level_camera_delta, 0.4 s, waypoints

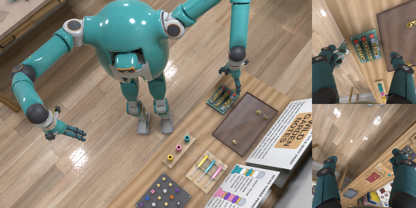R -500 1022 383, 0 100 0, 100 0 0, 126, tips 0 -75 146, 12 74 147, -12 74 147. L 229 1220 719, -1 100 1, 44 1 -90, 126, tips 0 74 145, 12 -74 146, -12 -73 146. Base. Camera 1361, -11 89 45, 99 12 0

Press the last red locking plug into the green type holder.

R500501500500500500500 L501497497500500499500t500502500i500500500m500500500 B500500500
